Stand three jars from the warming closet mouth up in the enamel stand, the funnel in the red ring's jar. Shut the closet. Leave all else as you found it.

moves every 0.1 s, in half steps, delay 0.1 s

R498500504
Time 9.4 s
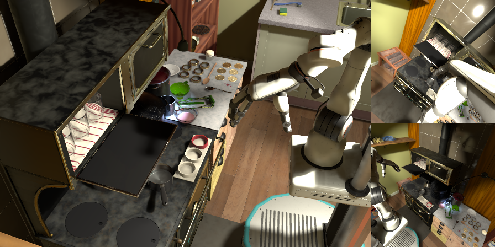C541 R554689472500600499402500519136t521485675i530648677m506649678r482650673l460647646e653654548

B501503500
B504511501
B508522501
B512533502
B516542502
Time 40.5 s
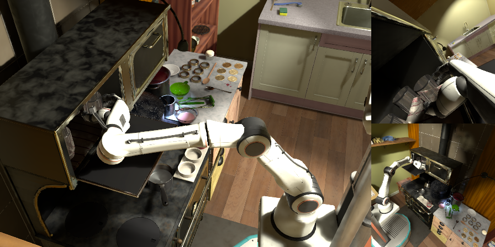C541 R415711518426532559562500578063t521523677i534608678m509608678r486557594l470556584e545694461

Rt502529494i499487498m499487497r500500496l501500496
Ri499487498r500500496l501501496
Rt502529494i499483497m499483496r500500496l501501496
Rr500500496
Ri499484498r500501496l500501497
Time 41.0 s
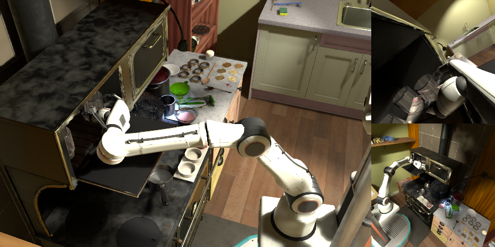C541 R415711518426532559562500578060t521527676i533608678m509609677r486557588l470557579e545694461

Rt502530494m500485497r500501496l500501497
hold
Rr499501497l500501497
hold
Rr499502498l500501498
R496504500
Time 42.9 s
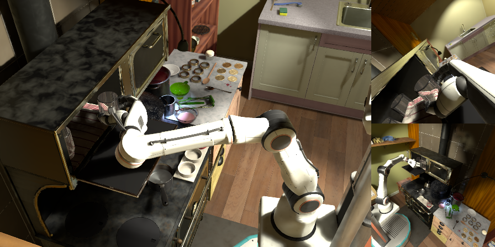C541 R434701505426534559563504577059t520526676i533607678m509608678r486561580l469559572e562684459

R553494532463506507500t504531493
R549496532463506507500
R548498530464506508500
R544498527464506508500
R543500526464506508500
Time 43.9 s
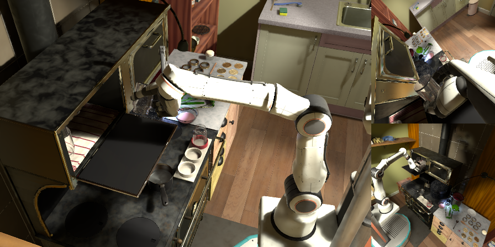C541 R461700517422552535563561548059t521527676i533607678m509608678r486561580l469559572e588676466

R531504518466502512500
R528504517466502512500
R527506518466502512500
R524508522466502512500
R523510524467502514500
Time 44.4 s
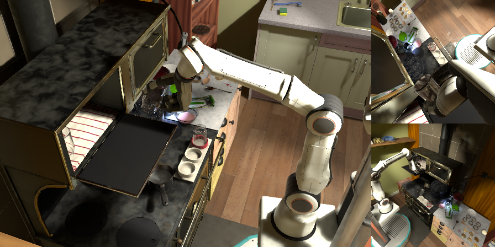C541 R470700521416551519554581523059t521527676i533608678m509608678r486561580l469559572e596676466

R520516528467502514500
R521522534467502514500
R520532541467504514500
R520538546467504514500
R520546550467504514500
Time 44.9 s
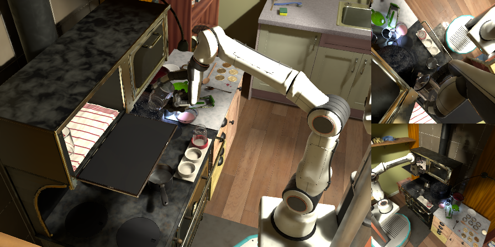C541 R476705529410543505542590493059t522527676i533608678m509608678r486561580l469559572e599676465

R522554554466504512500
R523562553466504512500
R524568555467504514500
R528572553467504514500
R531574550469504513500
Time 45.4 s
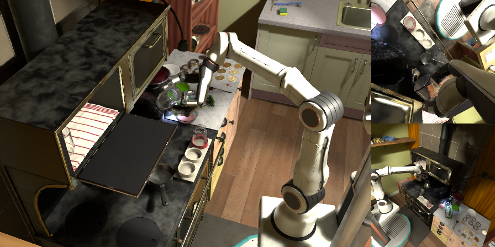C541 R482719543405530496529588462059t522527676i533608678m509608678r486561580l469559572e594676472

R532576542469504515500
R532576538468506516500
R531574532468506516500
R528572526468506517500
R528570522470506517500
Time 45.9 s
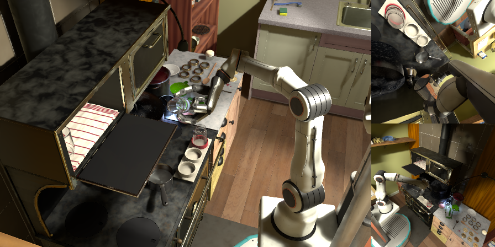C541 R491738555401514493515575435059t522527676i533608678m509608678r486561580l469559572e590678485

R528568517471508518500
R527564514469508519500
R525562510469508519500
R523558507471508518500
R521554503472510520500
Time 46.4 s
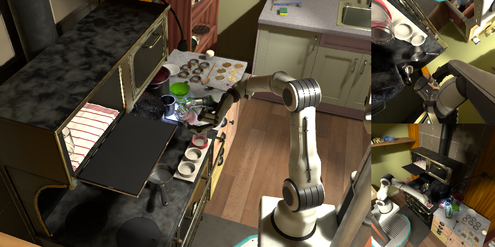C541 R499755560400493499498553415059t523527676i533608678m509608678r486561580l469559572e588684501

R519550502472512520500t501530493m499485495
R519550502472512520500
R516550501472512520500
R513548500474512519500
R513550498473514518500
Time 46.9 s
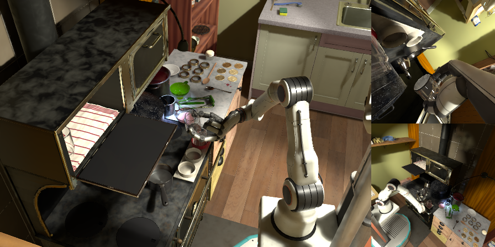C541 R506768562404475514480526406059t523526676i533607678m509607677r486561580l469559572e588693517

R508554498473514518500
R500562500480512514500
R493570503486508509500
R490560503493504503500t500530493m500486496
R489542501
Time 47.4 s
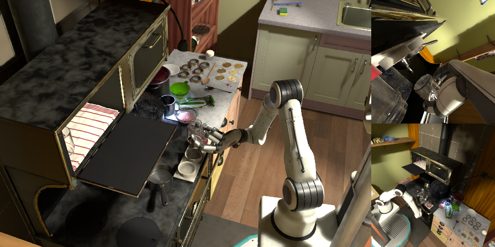C541 R508784563411466530467502406059t523526676i533607678m509607677r486561580l469559572e585707532

R493520499
hold
hold
hold
hold
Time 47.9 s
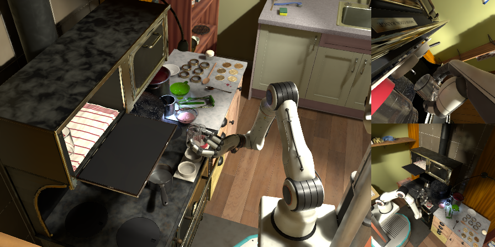C541 R507789563411466531467500406059t522526676i534607678m509607677r486561580l469559572e584711535

hold
R499500498
hold
hold
hold
R496514500
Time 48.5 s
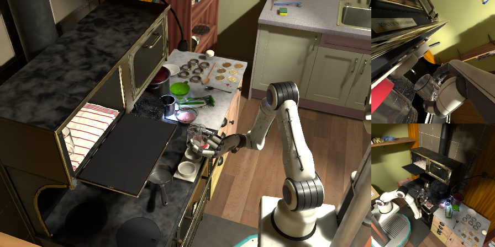C541 R507789563411466531467501406059t522526676i534607678m509607677r486561580l469559572e584711534

R496530500
R496544502501500497500
R498550501500500496500
R498546501
R498538501
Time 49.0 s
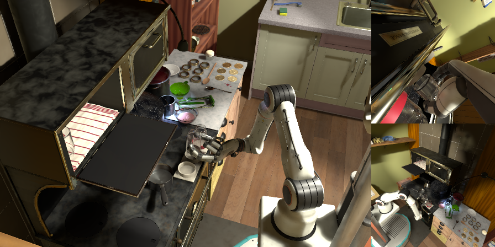C541 R507799563411467531467501406059t522526676i534607678m509608677r486561580l469559572e583717539

R498530501
R497528499
R497528499
R497528499
R497524499t499530493
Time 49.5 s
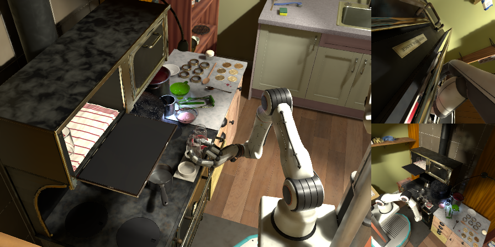C541 R507807564411467531467501406059t522526676i534607678m509608677r486561580l469559572e583724543

R497522499t499523496i499488498m500489498
R497514499t500508499i500496499m500496499
Rt501499500i500501500m499500500
Rt501499500i500502500m500501500
Rt501499500i500503500m500502500
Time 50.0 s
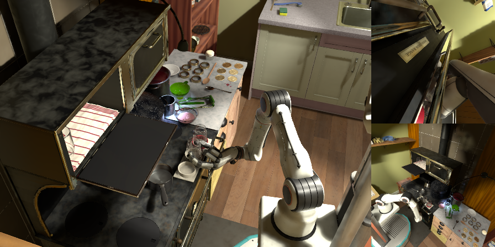C541 R507810564411468531467501406063t521524676i533607678m509608677r486561580l469559572e582728544

Rt501499500i500504500m500503500
Rt500497500i501506500m500504500
Ri501506500m500502500
Ri501506500
R498504496i501506500m500499500
Ri501507500
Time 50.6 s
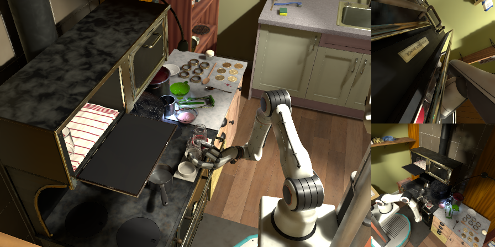C541 R507810564410468531467501406068t522521677i533610678m509612678r486561580l469559572e582727544

Rr501500500l499500500
Ri502507500
Rt501499500
Rr499500500l501500500
hold
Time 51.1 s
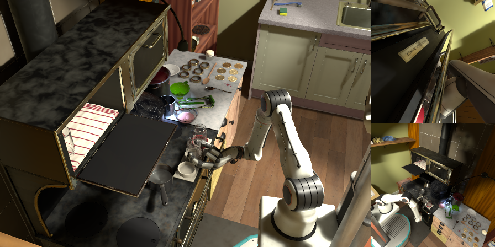C541 R507810564410468531467501406069t522522676i533613678m509612678r487561580l468559572e582727544

Rt500498499
Ri502505500
hold
Rt501497500
R496504497502498499500t501496501i502504500
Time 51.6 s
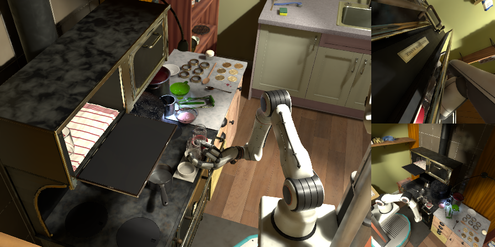C541 R507810564411468531467501406069t522522675i533614678m509612678r486561580l468559572e582727544

hold
Ri502503500
hold
Rt501496500
Ri502502500
hold
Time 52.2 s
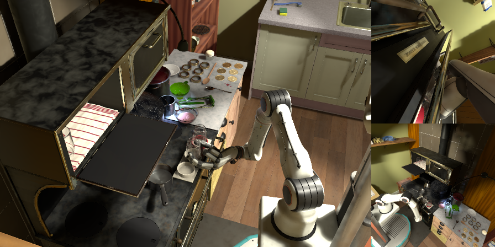C541 R507810563410468531467501405070t522522676i534614678m509612678r486561580l468559572e582727544

hold
Rt501495500i501501500
hold
hold
hold
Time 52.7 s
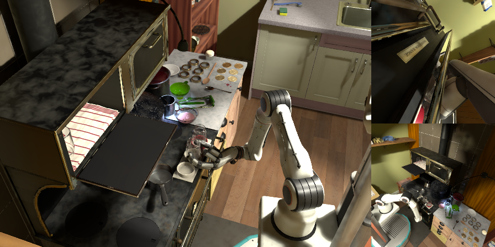C541 R507810563410468531467501405070t522521676i534614678m509612678r486561580l468559572e582727544

Rt501495501
Ri500501500
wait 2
Ri500501500r501500500
hold
Ri501500500
R501502502t502496500r499500500
R512494497t502496499
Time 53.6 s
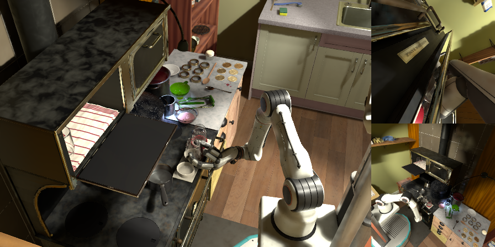C541 R507810563410468530467502405070t522520677i534613678m509612678r487561580l469559572e582727544

R525486492
R535472490i499499500
R540460485t499497500i499502500m500504500r500499502l501499502
R544442481503500501500t498499501r500498506l502496504
R543428479506498499500t498500501r500499505l500499506
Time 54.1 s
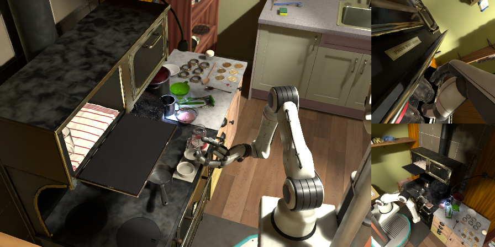C541 R516803561410469531467502406077t523516676i534614678m509614678r486560581l469558573e588720542

R523426482518494496500i500501500r500498509l500499504
R499432485530492494500t499501500l500501505
R484440485537490493500r500499506
R480448487536490492500t500501500l500500502
R480454490535490490500r500500502l500500502
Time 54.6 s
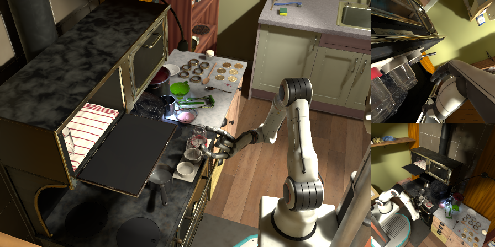C541 R519784555407468519473525407077t521516677i534616678m509615678r486557592l469557581e593701527

R479456488535490490500
R477456489535490490500l501500502
R475456490534492488500l501499501
R473458491534492488500l501499501
R471458492534490488500l500499501
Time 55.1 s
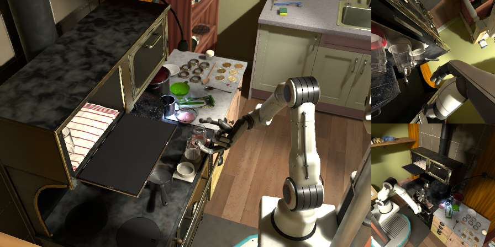C541 R513771552403475501485557420077t521517677i534616678m509615678r486557594l470556583e591688510

R471456492534490488500
R471456492534492488500
R471454490534494488500
R469450491534494488500
R466448490532494489500
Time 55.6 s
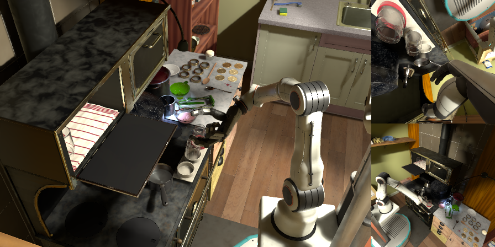C541 R505758548402488487498582442077t521517677i534616678m509615678r486557594l469556584e592680491

R465446488535492490500
R463442487535494490500
R464440484535494490500
R462436481535494490500
R461434479535496490500
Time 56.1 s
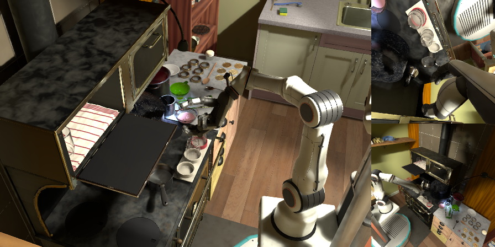C541 R496743544402504479510596473077t521517677i534616678m509615678r486557594l469556584e595676474

R457428476536496492500
R457426470537496493500
R456426464535496494500
R456422459535498494500
R454422456537498493500
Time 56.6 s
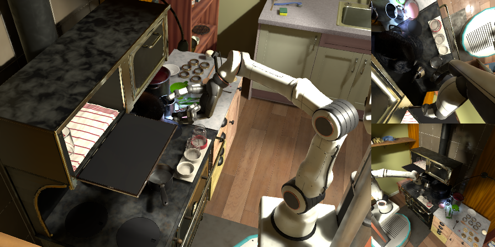C541 R484722536404519479518598508077t521517677i534616678m509615678r486557594l469556584e602676461

R454424451537498493500
R452432447535498494500
R451440444535498494500
R450452442535498494500
R451460444537498493500
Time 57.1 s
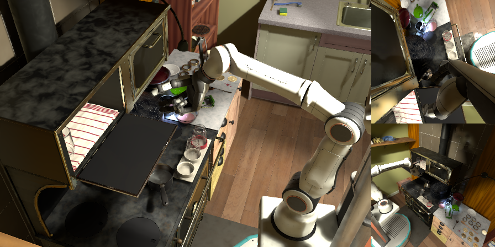C541 R472703521406532487524588542077t521517677i534616678m509615678r486557594l469556584e610676458

R450474447536498492500
R450484447535498494500
R448494447535498494500
R449502449535500494500
R451506448536498496500
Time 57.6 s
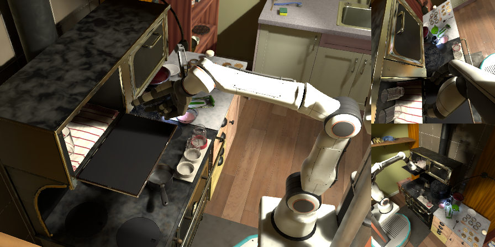C541 R459698506409541499529566569077t521517677i534616678m509615678r486557594l469556584e607676463

R452508446537496498500
R451512444536496500500
R452514441536496500500
R454514438537494502500
R455516435537492502500
